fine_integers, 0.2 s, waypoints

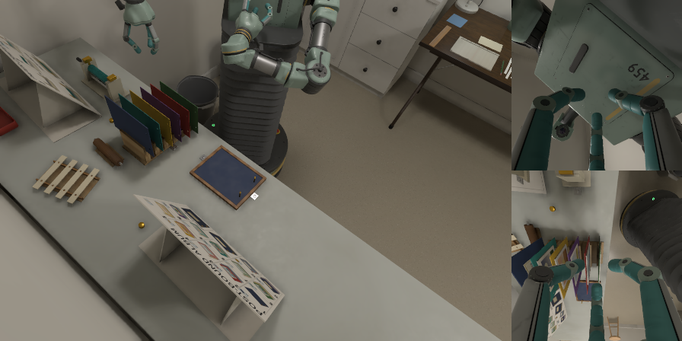R 335 -393 271, 13 11 -99, -42 91 5, 40, tips 0 -28 147, 24 14 147, -24 14 147. L 152 -30 364, -94 30 18, -29 -35 -89, 40, tips 0 28 147, 24 -14 147, -24 -14 147. Base. Camera 1272 -93 968, -56 9 -82, -2 99 12
33549,-39270,27132,-6311,29255,1177,3978,0,-2828,14668,2392,1396,14651,-2391,1397,14651,15213,-2955,36415,-14102,-6185,13913,3961,0,2780,14665,2406,-1391,14661,-2416,-1379,14664,0,0,0

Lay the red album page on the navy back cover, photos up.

33580,-40147,27225,-6793,28780,1416,3988,0,-2821,14671,2376,1367,14669,-2375,1367,14669,16371,-4060,37905,-11546,-6052,14498,3955,0,2801,14615,2458,-1369,14694,-2462,-1357,14696,-22,8,1
